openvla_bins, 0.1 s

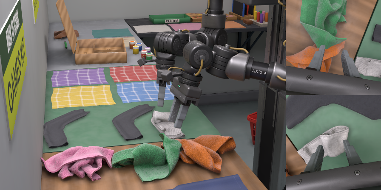R 63 23 1568, -10 97 21, 5 -20 98, 45. L 96 77 1307, -29 93 24, -30 -33 90, 37. Base. Camera 1437, -1 -94 -34

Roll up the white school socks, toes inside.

126 126 132 130 130 128 104 128 128 129 128 128 128 87 128 128 128
